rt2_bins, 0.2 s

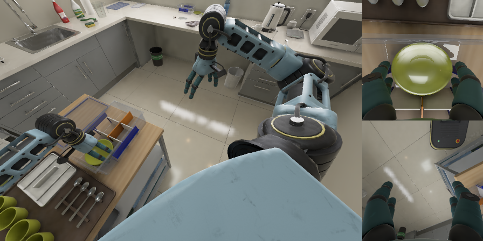R 399 -331 231, 0 0 -100, 0 100 0, 112, tips 19 -66 131, 19 66 131, -19 66 131, -19 -66 131. L 476 169 44, 0 0 -100, 84 54 0, 112, tips 18 70 129, 19 -70 129, -19 -71 128, -19 69 129. Base. Camera 113 -40 577, 46 -31 -83, -55 -83 0

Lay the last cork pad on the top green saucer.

0 128 128 128 128 128 128 0 128 128 128 128 128 128 128 128 128 128 128 128 128 128 132 128 128 128 0 128 127 128 128 128 128 128 128 128 128 128 128 128 128 128
